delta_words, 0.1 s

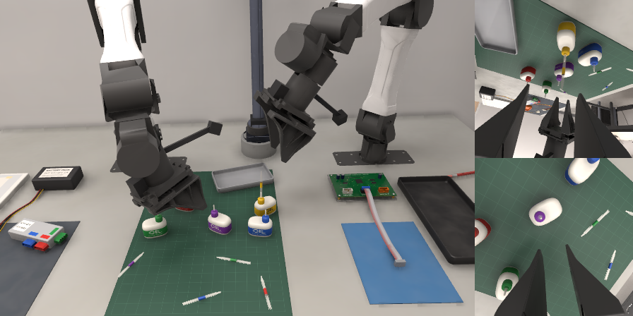R -91 409 521, 28 96 -3, 67 -22 -71, 28. L 74 356 613, -57 81 -15, 27 1 -96, 55. Camera 498, -2 52 86, 100 4 0

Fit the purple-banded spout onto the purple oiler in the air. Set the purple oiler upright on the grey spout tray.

R left 45 down 1 near 21 tipnear 7 ccw 6 tipleft 11 L left 31 up 13 near 27 tipaway 2 cw 17 tipleft 1
